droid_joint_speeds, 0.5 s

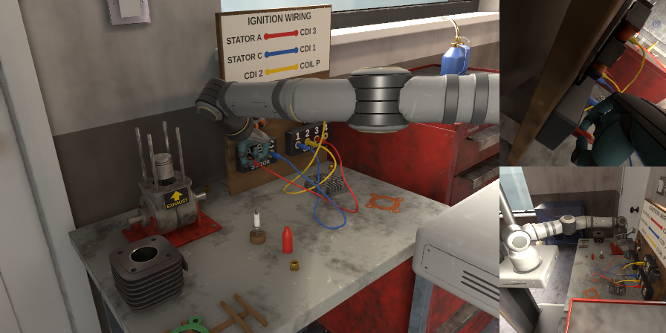R joints -44 91 -78 34 41 84 114, 610 136 85, 21 -2 -98, -9 -100 0, 0, tips 11 31 90, 15 48 92, 6 37 53. Torso joints 586. Base. Camera -74 628 440, 75 -53 -39, -59 -80 -5

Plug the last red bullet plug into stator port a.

[-0.01, -0.01, 0.00, 0.01, 0.00, -0.01, -0.01, 1.00, -0.011, -0.033, 0.023, -0.009, 0.030, 0.029, 0.000, 0.000, 0.000, 0.000, 0.000, 0.000, 0.000]
